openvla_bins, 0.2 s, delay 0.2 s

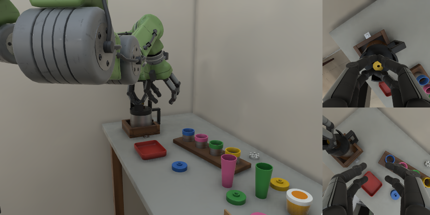R 12 -37 945, 21 77 60, 92 5 -39, 42, tips 18 -29 147, 18 29 147, -18 29 147, -18 -29 147. L -92 -24 1117, 1 96 27, 99 3 -13, 0, tips 19 6 146, 18 -4 146, -18 -9 148, -18 1 144. Base. Camera 1258, 0 -96 -27

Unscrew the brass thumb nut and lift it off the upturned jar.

128 128 128 128 128 128 84 128 128 128 128 128 128 128 128 128 128 128 128 128 128 128 128 181 143 26 128 128 129 128 128 128 128 128 128 128 130 128 128 128 128
